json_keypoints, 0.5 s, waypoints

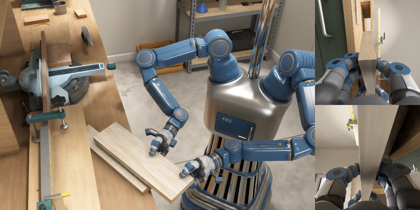R 596 -194 879, 100 0 -6, -6 0 -100, 19, tips 0 -21 115, 15 21 116, -16 21 116. L 632 -46 876, 87 -50 -5, 4 -3 100, 19, tips 0 23 115, 15 -19 117, -16 -18 117. Camera 1312 221 1808, -67 -37 -64, -48 88 0
{"right": {"points": [476.3, -194.8, 886.9, 597.3, -194.3, 898.8, 594.9, -194.2, 860.1], "thumb": [0.0, -20.6, 114.5], "index": [14.8, 20.9, 116.0], "middle": [-15.6, 20.7, 116.2]}, "left": {"points": [528.0, 13.8, 882.9, 632.9, -46.3, 895.8, 631.2, -45.1, 857.1], "thumb": [0.0, 22.8, 115.2], "index": [14.9, -18.7, 116.8], "middle": [-15.6, -18.2, 116.6]}}

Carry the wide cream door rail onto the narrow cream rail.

{"right": {"points": [483.6, -197.5, 867.1, 604.1, -197.2, 872.3, 602.8, -197.1, 848.5], "thumb": [0.0, -4.8, 104.6], "index": [16.6, 5.8, 107.4], "middle": [-16.3, 6.0, 108.5]}, "left": {"points": [534.7, 12.1, 861.9, 639.4, -47.4, 867.7, 638.4, -46.7, 843.7], "thumb": [0.0, 2.7, 102.2], "index": [16.6, -2.8, 107.8], "middle": [-15.2, -3.5, 107.9]}}
